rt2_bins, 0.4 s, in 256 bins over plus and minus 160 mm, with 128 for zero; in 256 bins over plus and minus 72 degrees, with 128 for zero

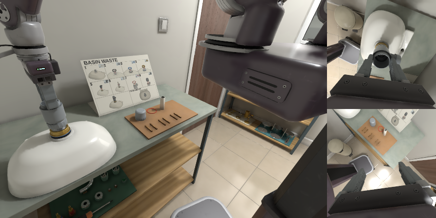R 318 -138 419, 26 35 -90, 94 -31 15, 94. L 314 590 234, 0 0 -100, 92 40 0, 48. Camera -181 443 458, 78 -37 -50, -39 -92 6

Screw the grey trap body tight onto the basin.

0 128 128 128 128 128 128 0 128 128 128 128 128 128 88
